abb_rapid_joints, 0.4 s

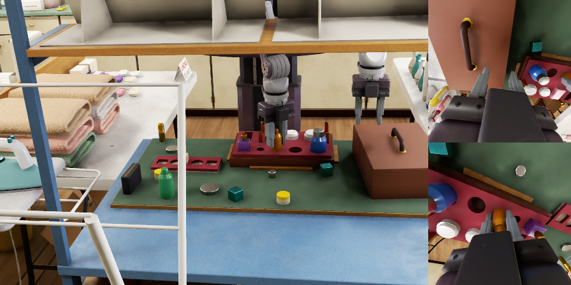R joints -34 59 17 74 -1 31 0, 448 67 80, 0 -1 -100, 55 -83 1, 29. L joints 18 47 7 96 0 29 -19, 466 322 158, 0 0 -100, -1 -100 0, 45. Torso joints 835. Base. Camera 1955 171 750, -90 -17 -40, -16 98 -6
T_ROB_R: MoveAbsJ [-33.5,58.8,16.6,74.2,-0.6,30.7,0.4], vmax, fine, tool0;
T_ROB_R: g_MoveTo 29.0;
T_ROB_L: MoveAbsJ [18.2,47.2,7.5,96.4,0.3,29.1,-18.8], vmax, fine, tool0;
T_ROB_L: g_MoveTo 44.9;
Set_torso [835.5];
Set_base [0.0,0.0,0.0];

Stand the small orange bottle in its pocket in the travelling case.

T_ROB_R: MoveAbsJ [-33.6,60.1,16.8,73.4,-0.7,29.9,0.5], vmax, fine, tool0;
T_ROB_R: g_MoveTo 19.2;
T_ROB_L: MoveAbsJ [18.2,47.3,7.5,96.3,0.3,29.1,-18.8], vmax, fine, tool0;
Set_base [-0.2,0.0,0.0];
